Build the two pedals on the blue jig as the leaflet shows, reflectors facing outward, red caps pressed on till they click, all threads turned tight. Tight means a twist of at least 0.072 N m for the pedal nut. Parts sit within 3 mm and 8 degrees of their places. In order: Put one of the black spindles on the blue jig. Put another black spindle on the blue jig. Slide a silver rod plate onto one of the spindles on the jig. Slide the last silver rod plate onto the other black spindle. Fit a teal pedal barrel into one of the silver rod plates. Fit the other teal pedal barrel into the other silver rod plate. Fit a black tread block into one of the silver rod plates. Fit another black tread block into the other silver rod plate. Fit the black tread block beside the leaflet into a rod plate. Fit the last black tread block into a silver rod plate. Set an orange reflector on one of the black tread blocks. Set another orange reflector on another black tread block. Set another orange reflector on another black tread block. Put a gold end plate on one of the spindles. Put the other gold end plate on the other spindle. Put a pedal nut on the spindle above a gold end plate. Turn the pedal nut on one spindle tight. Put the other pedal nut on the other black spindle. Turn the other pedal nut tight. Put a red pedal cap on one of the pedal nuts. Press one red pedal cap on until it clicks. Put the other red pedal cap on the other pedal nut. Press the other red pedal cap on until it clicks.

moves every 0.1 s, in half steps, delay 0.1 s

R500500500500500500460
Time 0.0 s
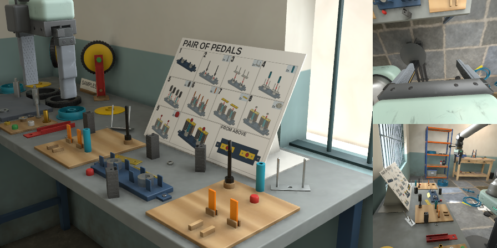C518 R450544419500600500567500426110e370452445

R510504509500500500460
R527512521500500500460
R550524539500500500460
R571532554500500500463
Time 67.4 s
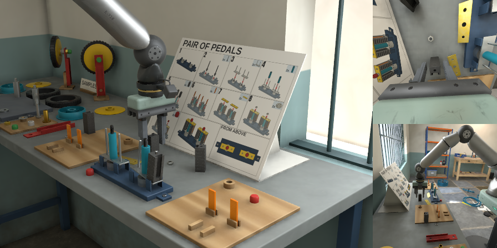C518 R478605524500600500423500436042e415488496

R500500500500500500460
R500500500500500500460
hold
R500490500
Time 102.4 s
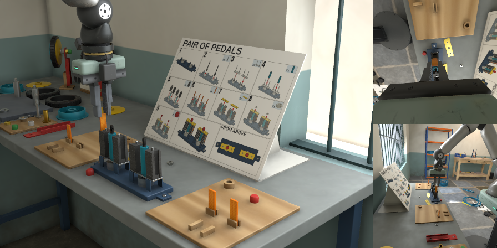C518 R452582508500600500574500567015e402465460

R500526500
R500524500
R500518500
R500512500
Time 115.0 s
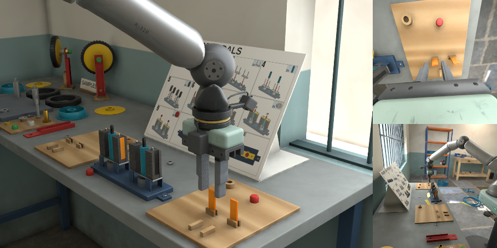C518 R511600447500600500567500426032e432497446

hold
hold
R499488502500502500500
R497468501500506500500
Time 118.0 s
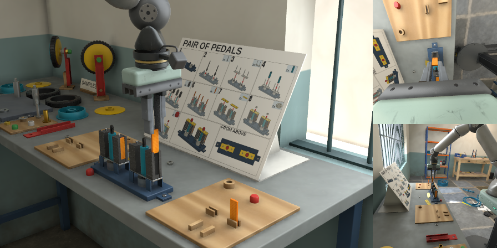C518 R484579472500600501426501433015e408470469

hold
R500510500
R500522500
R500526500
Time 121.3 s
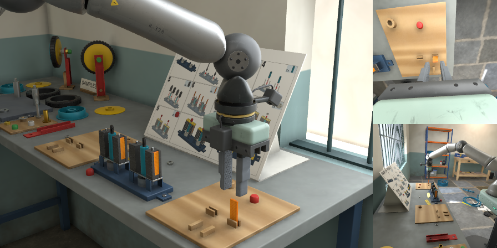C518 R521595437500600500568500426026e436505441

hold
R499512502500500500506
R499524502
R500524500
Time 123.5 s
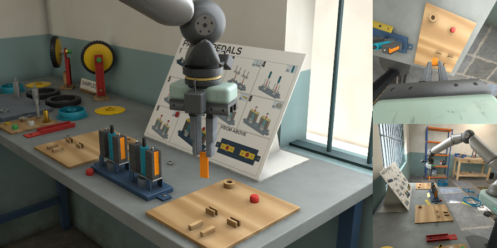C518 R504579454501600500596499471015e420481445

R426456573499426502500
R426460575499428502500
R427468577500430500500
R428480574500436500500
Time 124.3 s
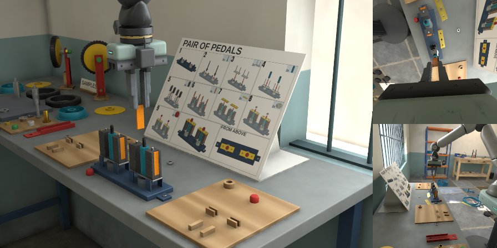C518 R474570484500600499579500561015e403466450

R491526510500488500500
R497516501
hold
R502498501500500500500
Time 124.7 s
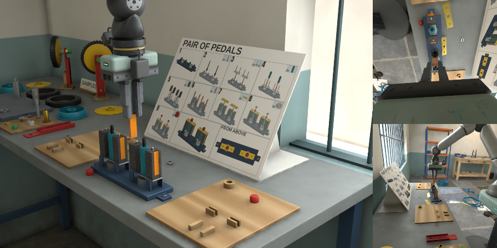C518 R471575486500600499574500567015e405467450

hold
R500500500
R500504500
R500508500502500501500
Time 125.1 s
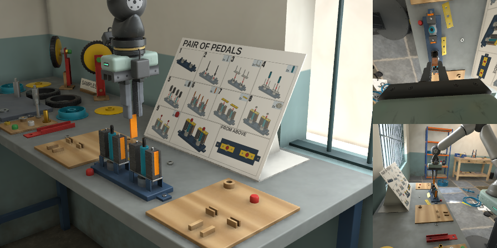C518 R472575486500600499574500567015e405467450

R500510500
R500508500
R500508500
R500510500
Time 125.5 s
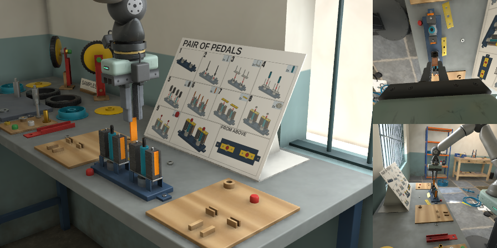C518 R472577486500600500574500567015e406468449

R500510500
R500508500
hold
hold
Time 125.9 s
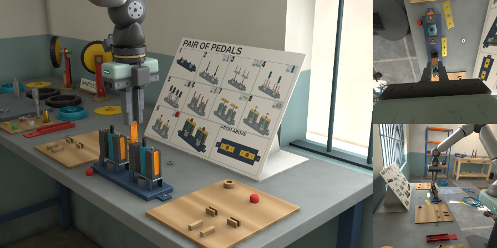C518 R472579486500600500574500567015e407468450

hold
R500512500
R500522500
R500526500
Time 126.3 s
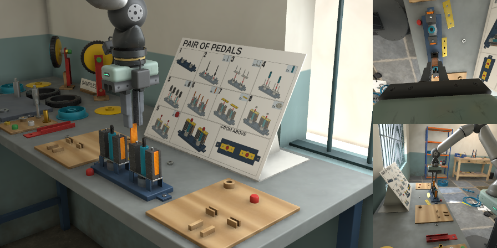C518 R472581486500600500574500567015e408469450

R500526500
R500526500
R500524500
R500516500
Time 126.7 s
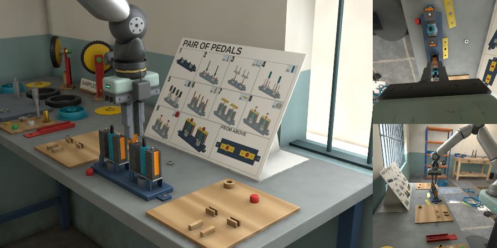C518 R472587486500600500574500567015e411471450

R500512500
R500506500
hold
hold
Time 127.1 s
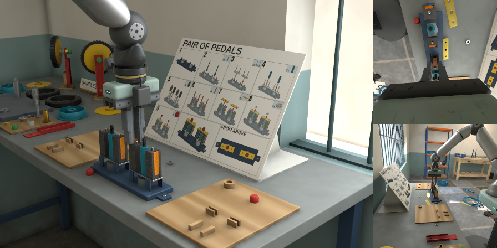C518 R472588486500600500574500567015e411472450

R500500500500500500540
R500500500500500500540
R500500500500500500540
R500500500500500500540
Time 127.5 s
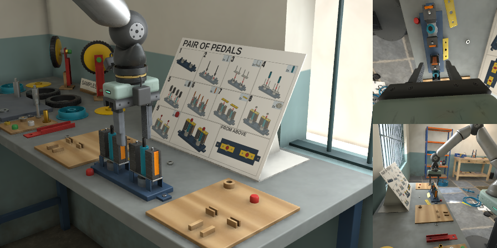C518 R472588486500600500574500567069e411472450

R500500500500500500531
hold
R500496500500502500500
R500476500500506500500
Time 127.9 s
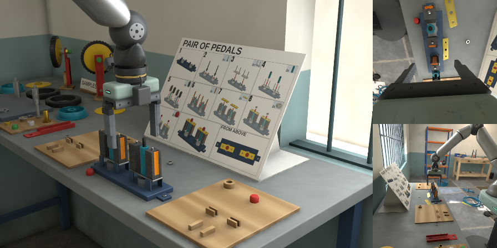C518 R472588486500600500575500567100e411472450

R502452501498512499500
R504422501495530496500
R504400506491548495500
R508394509489556494500
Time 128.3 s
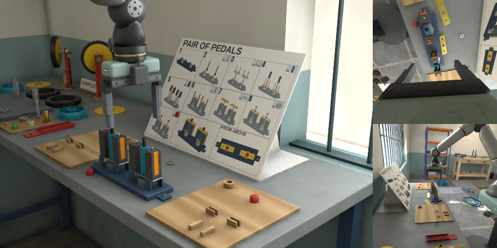C518 R472572486502600496588500548100e403465454

R512404514489556496500
R515430519490548499500
R517462524492540499500
R519508525492540499500
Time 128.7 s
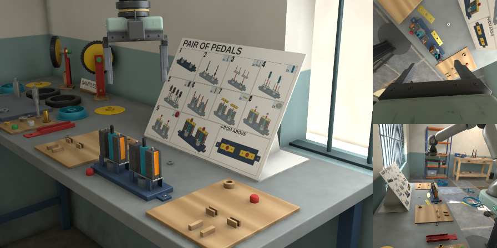C518 R476556491501599488599500512100e400463460

R517548524489546501500
R515586519487560502500e562550537
R510610516486572504500
R505618510486574506500
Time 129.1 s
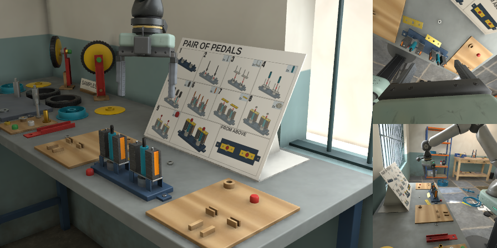C518 R479573495492598480594501467100e412474468

R499614508487568506500
R497600503490554505500
R497582501494540504500
R499558502497526501500
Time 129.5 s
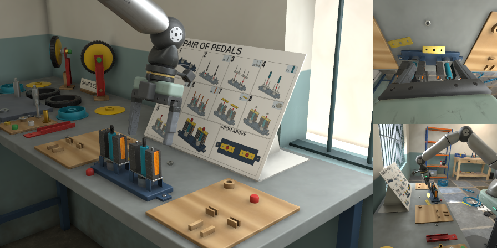C518 R478595496478595478572501431100e424489475

R500536500497514501500
R497516501
hold
hold
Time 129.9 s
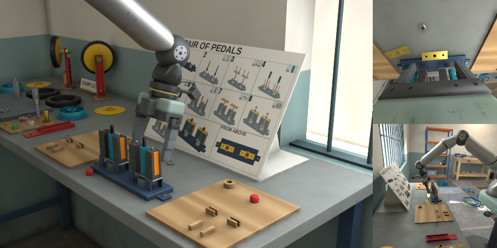C518 R478600496476595479567500426100e426492477

hold
R500514500
R500530500
R500542500
R500544500
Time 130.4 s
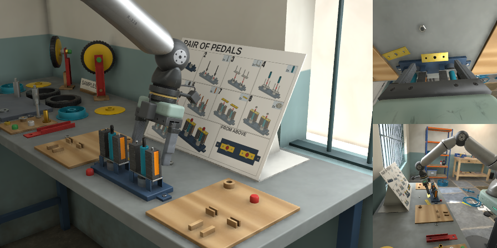C518 R478605496476595479568500426100e428495477

R500536500
R500524500
R500510500
hold
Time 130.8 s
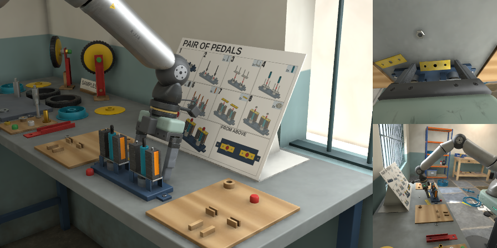C518 R478612496476595479568500426100e429498478

hold
R500500500500500500460
R500500500500500500460
R500500500500500500460
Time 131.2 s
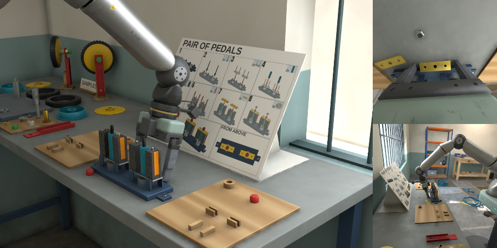C518 R478612496476595479568500426081e429498478

R500500500500500500490
R500496500501500498490
R500482500501500498490
R500462500503500497500
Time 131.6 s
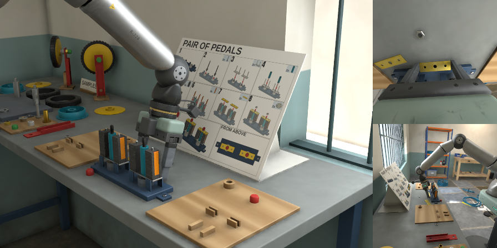C518 R478610496477595479568500426081e429497478

R503434499510500488500
R505412497519500479500
R504402489526500473500
R505402478529502469500
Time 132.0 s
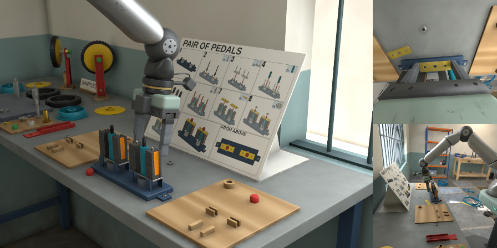C518 R479592495492599492568500426081e418480470

R503418465526502471500
R498440453522500476500
R498472447519500481500
R498496447516500484500
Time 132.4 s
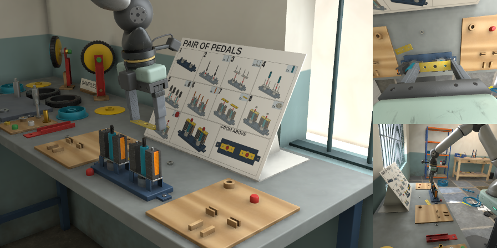C518 R479579485511599510567500426081e404466456

R497512463509500490500
R498514479504500495500
R501510492
R499504497501502498500
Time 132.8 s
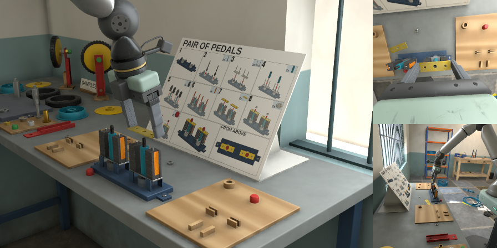C518 R479581480516598515567500426081e403465451

R500500500
R500498500500500500500
R500500500
R500506500500498500500
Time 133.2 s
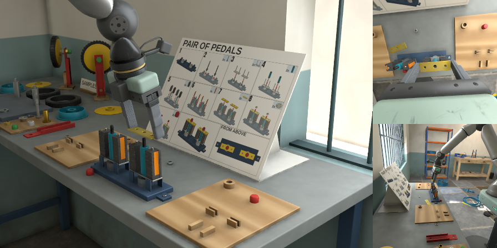C518 R479581480517597515567500426081e403465451

R500510500
R498510499
R498510499
R500510500
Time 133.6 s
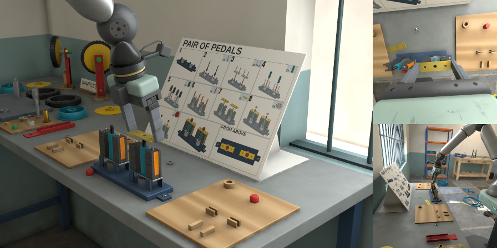C518 R478583480517597515567500426081e404466451

R500510500
R500510500
R500510500
R500510500
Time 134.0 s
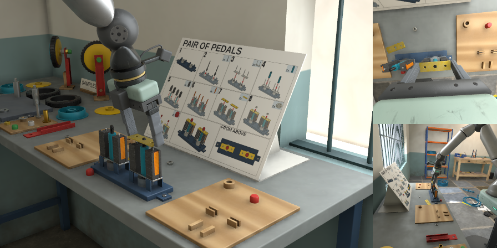C518 R479586480517597515567500426081e405467451

R500510500
R500510500
R500508500
R500506500
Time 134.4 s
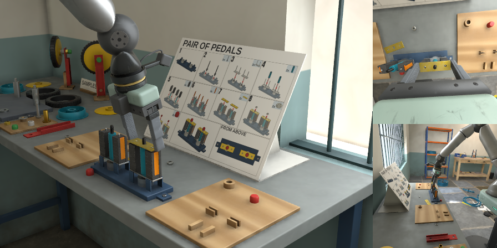C518 R479588480517597515567500426081e406468451

R500502500
hold
hold
R500500500502500501510
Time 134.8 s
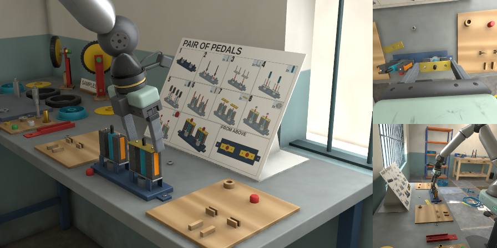C518 R479588480517597515567500426081e407468451

R500500500502500501509
hold
hold
R500498500
R500482500
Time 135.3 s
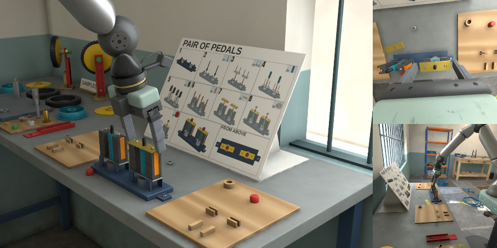C518 R479588480517597516567500426090e407468451

R499462502e480486496
R496452513496512505500e474482515
R490452530493530510500e476482543
R484458558488552517500e483490566
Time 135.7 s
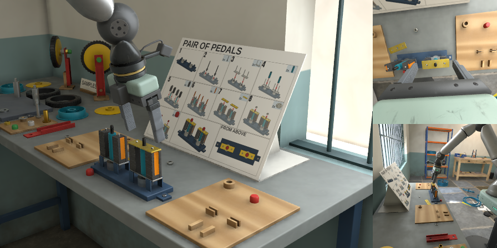C518 R478580482515598513562501421090e402464455

R476466574488570525500
R473478584491580529500
R471490585495582530500
R471508585498582531500
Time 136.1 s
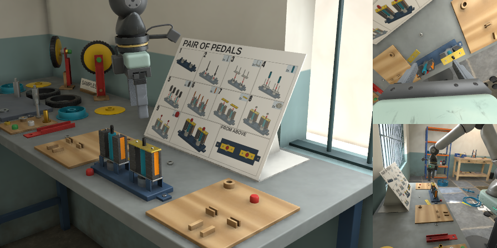C518 R472573498499600501512501401090e403467470

R473524584505580531500
R479540567509568526500
R485552546508554520500
R494548525506536513500
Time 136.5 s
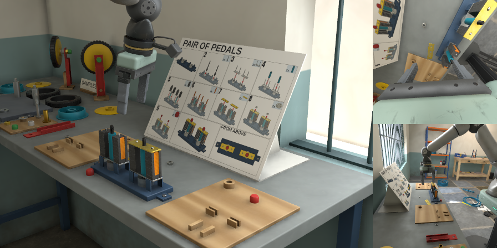C518 R467580515480598510457500410090e410474477

R499534510504520508500
R499516502503510503500
hold
hold
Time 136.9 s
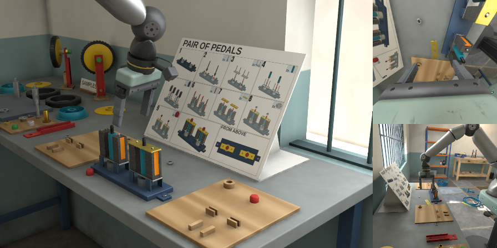C518 R466586517477596516444500417090e413477478

hold
R500512500500500500460
R500522500500500500460
R500530500500500500460
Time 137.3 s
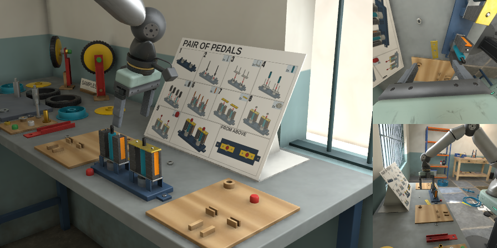C518 R466588517477596516444500417061e414478478

R500536500500500500484
R502552501
R502564501
R500570500
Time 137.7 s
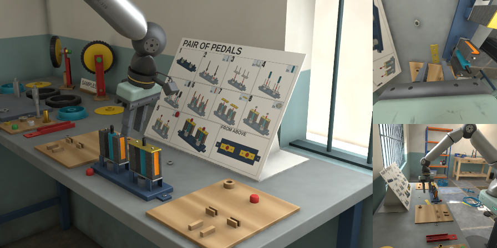C518 R466598517477596516444500417034e418483480

R500568500
R500552500
R500534500
R500518500
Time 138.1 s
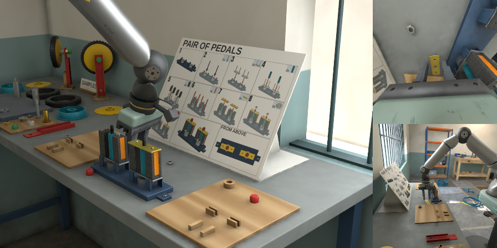C518 R466611517477596516445500417034e423490481

hold
hold
R500500500500500500466
hold
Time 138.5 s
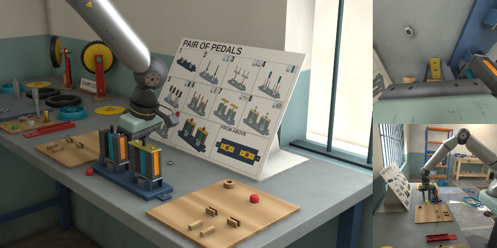C518 R466612517477596516445500417034e423490481

hold
hold
R500496500
R500484500
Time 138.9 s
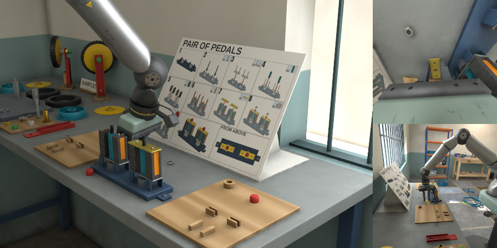C518 R466612517477596516444500417026e423490481

R500470500
R500460500
R500456500
R500466500
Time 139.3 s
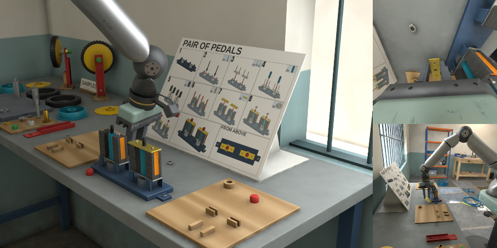C518 R466604517477596516445500417026e420485480

R500478500
R500490500
hold
hold
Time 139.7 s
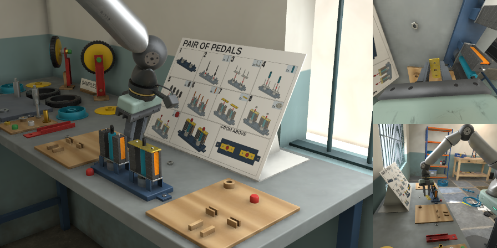C518 R466601517477596516445500417026e419484480

hold
R501480498500502500500
R499456496500506500500
R495432488500512500500e469460478
R493420477500518500500
